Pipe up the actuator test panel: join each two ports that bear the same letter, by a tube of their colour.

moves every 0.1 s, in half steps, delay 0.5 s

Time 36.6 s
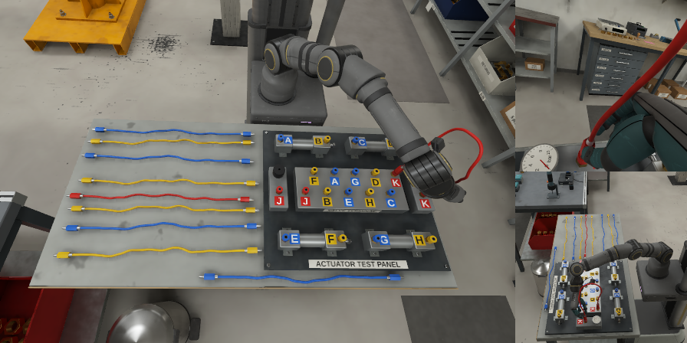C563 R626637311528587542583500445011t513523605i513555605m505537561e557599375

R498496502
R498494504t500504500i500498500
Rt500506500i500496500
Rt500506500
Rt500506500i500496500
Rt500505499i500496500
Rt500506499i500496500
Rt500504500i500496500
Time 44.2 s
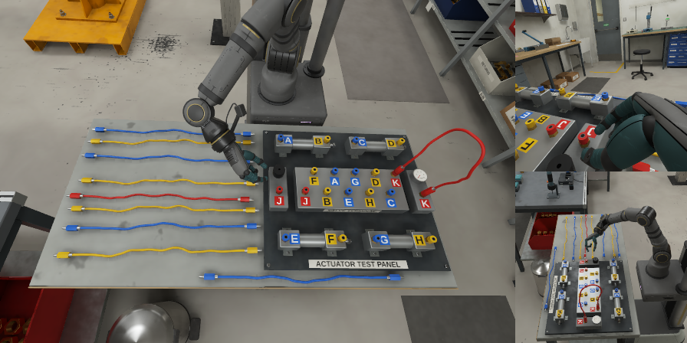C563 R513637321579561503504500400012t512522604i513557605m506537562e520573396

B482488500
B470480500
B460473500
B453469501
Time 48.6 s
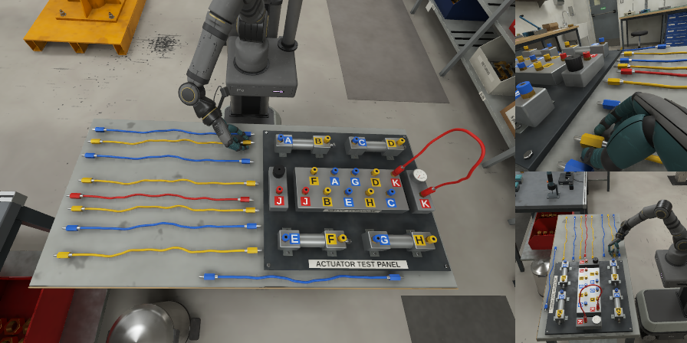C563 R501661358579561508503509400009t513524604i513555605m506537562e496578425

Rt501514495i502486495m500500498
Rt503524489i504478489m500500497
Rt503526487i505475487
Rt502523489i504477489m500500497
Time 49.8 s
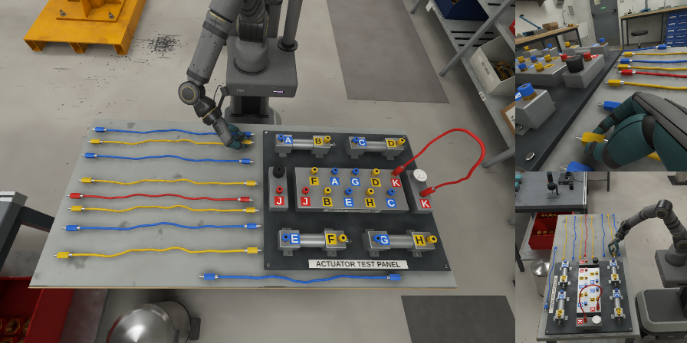C563 R501658358579561509503510401002t513529604i513551605m506537557e496577427

hold
hold
hold
hold
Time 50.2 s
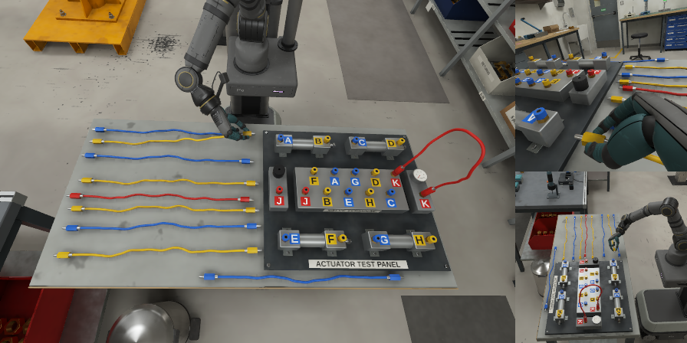C563 R501646358579561509503510401002t513529604i513551605m506537554e498573433

R500500498
R500502498
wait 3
R508484502500492506500
R520468505499482514500
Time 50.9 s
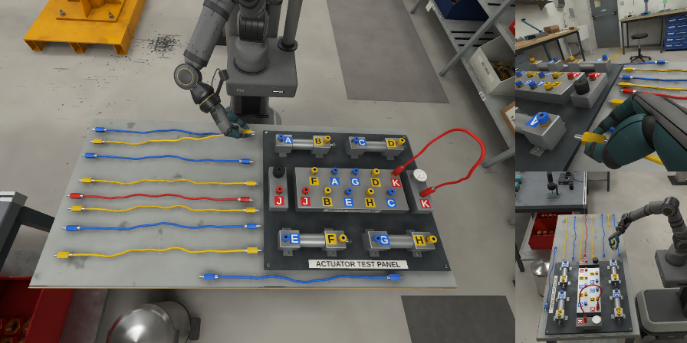C563 R501646358579561509503510401002t513529604i513551605m506537553e498573433

R540456513493470522500
R561454520489460528500
R579454525485452533500t502514495i503485494m500501499
R593454527483450535500t502517494i503482493
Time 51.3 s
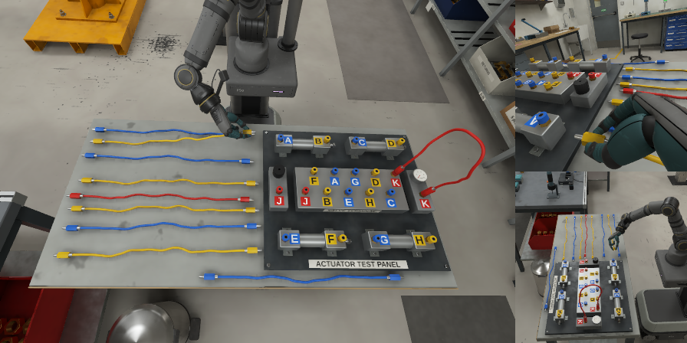C563 R501646358579561509503510401002t513529604i513551605m506537553e498573434

R599456524479448535500t503520493i504480491
R601458522477450533500t503522491i504478490
R603462518475450531500t504525489i505476488
R605464514473450531500t503523490i505477489
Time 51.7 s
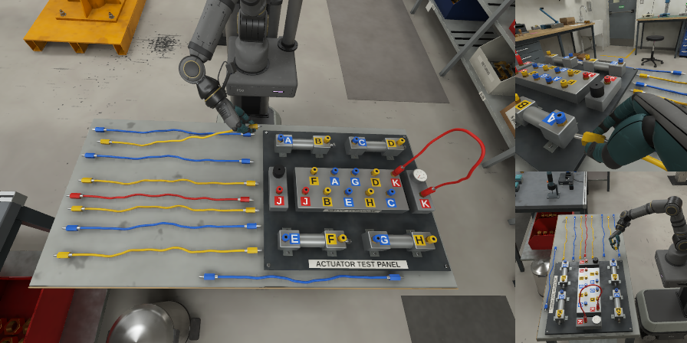C563 R508639361567572519521507402002t513529604i513551605m506537553e501569440

R606466510469450529500t502515495i503484494
R608470506467452527500t501511497i502488496
R608474500467454525500
R608476492465454523500t502512496
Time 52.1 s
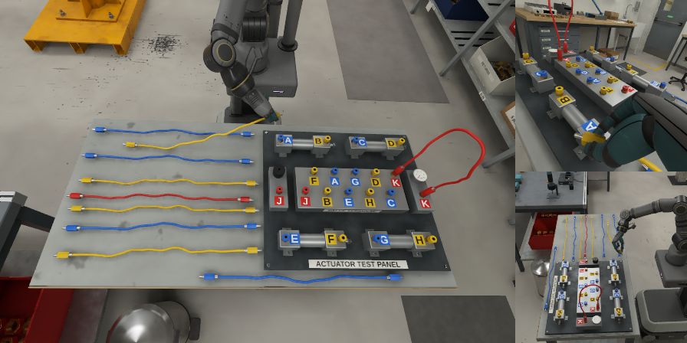C563 R525632366542587526549503413002t513530604i513550605m506538552e504567448

R605480484463454521500
R603484478461454517500t502514495i502487495
R601490468461456515500t501517494i503484494
R599496458460456513500t501519492i503482492
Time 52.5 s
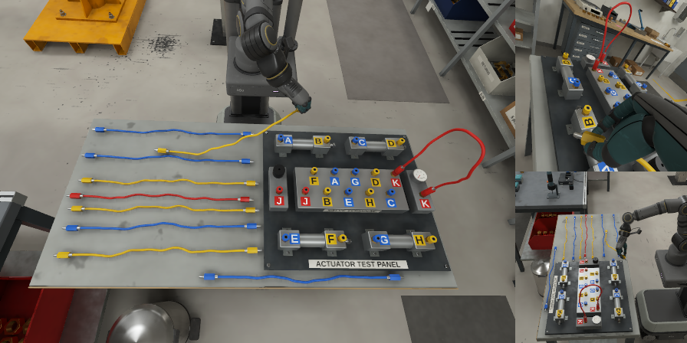C563 R543627367519597518572499431003t513529605i514550605m506538552e506566451

R594502447458456512500t502522491i504479491
R588508435458456510500t502524489i505477489
R579514423458458508500t502526488i505475487e548540434
R575522415460460503500
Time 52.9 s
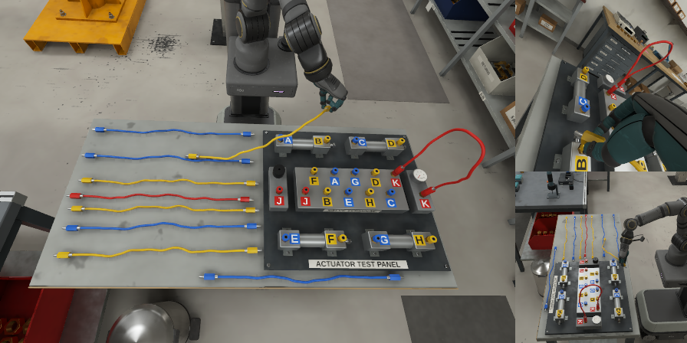C563 R562624364503600499589497455002t514529605i513550605m506538552e511568446

R567528410460460501500
R559534408462462499500
R547540414464466497500
R533544429470470497500
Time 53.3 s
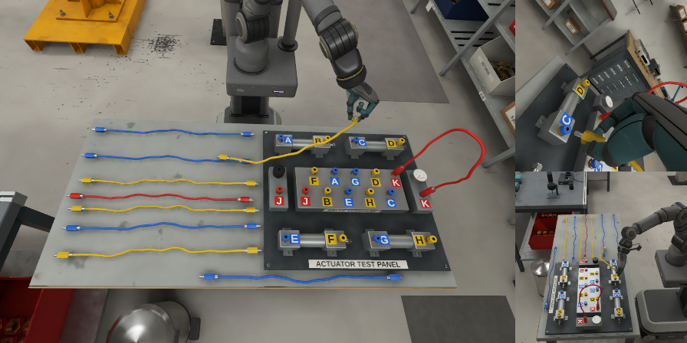C563 R578624354499597475598496482002t514530604i513550605m506538552e518573435

R520550451478478497500
R509550474486486497500
R502536488t501523489i504477489
Rt500516494i502485494
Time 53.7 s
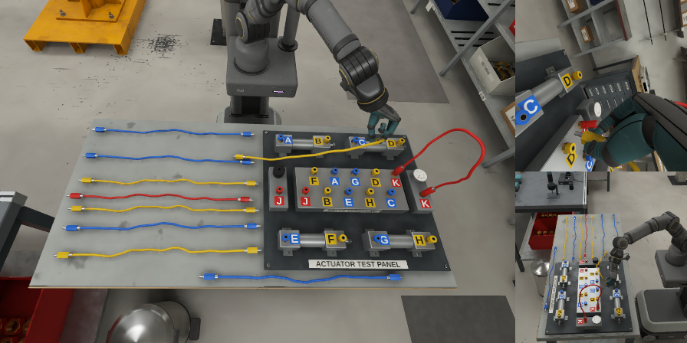C563 R591629337506588454600496507002t514530604i513550605m506538552e525584422

Rt500511496i502488496
hold
hold
hold
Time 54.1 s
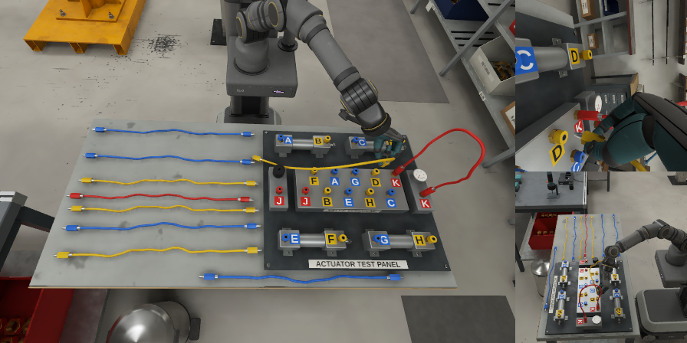C563 R595638329514582444598496520002t514530604i514550605m506538552e525591416

hold
R496498502
hold
R496496500
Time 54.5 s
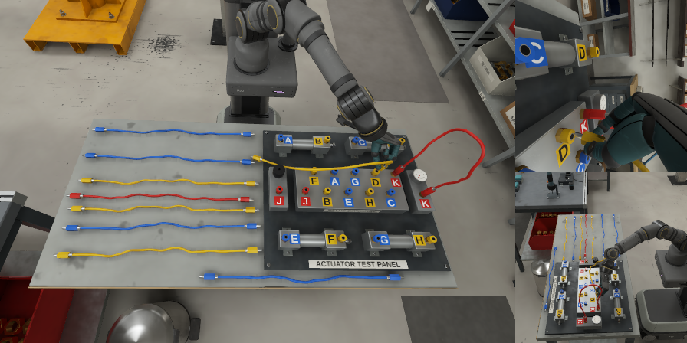C563 R595639329515581444598496520002t513529604i514550605m506538552e525591415

hold
hold
hold
R500498502490500502500
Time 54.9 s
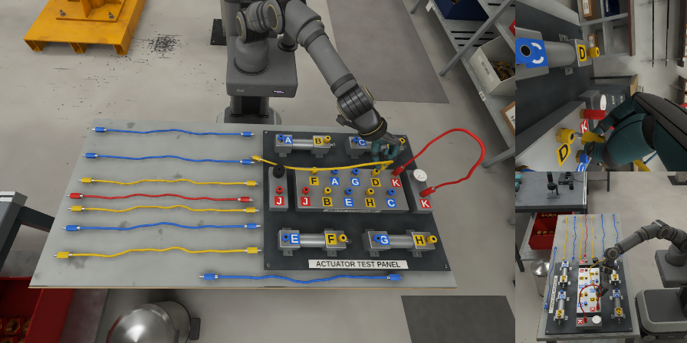C563 R595639329515581444598496520003t513529604i514550605m506538552e525591416

R500496504482500505500
R500494504476500507500
R500496504476500507500
R500500502482500505500
R500504502
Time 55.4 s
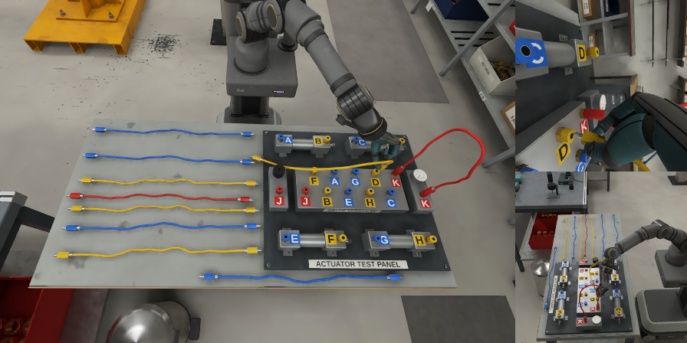C563 R595639329515581443598496520003t513529604i514550605m506538552e525591416

R498504500
hold
hold
hold
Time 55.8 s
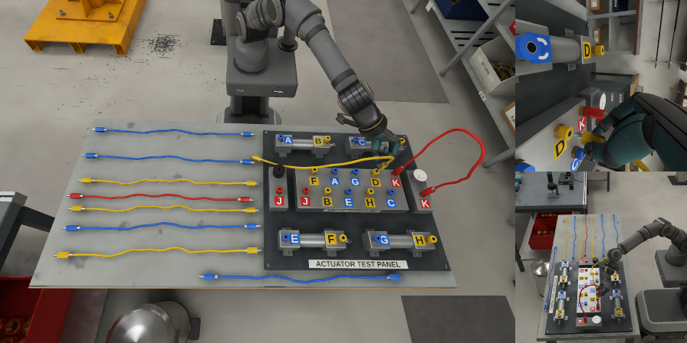C563 R595638329512573433598502520003t513529604i514550605m506538552e524587419

hold
R498502500
R500506500
R500508500
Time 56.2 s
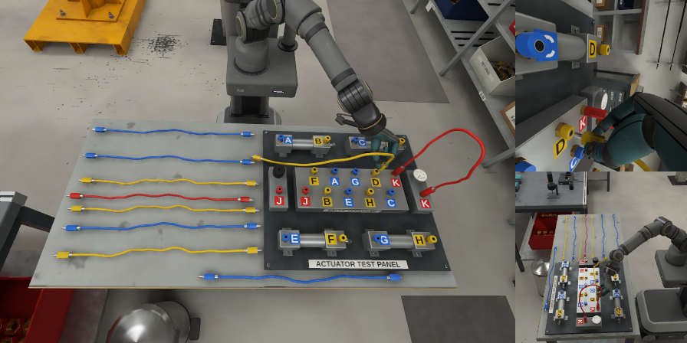C563 R595639329512572431598503520003t513529604i514550605m506538552e524587419

R500508500
R498510500
R498510500
R498508500
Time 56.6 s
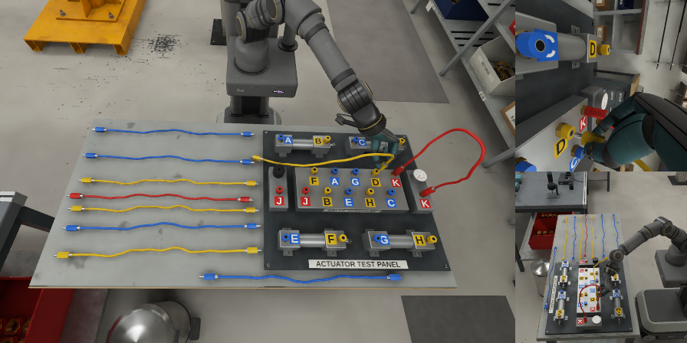C563 R595639329512572431598503520003t513529604i514550605m506538552e524587419

R498506500t502513496i501486495
Rt503516494i502484493
Rt503519493i503481492
Rt504522491i504479490
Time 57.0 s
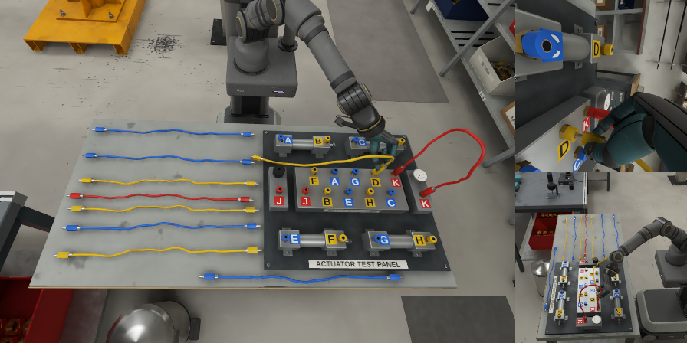C563 R595641329512572431598503520002t512529604i514550605m506538552e524587419

Rt504524490i503477489
Rt505526488i502474486
Ri504475487
hold
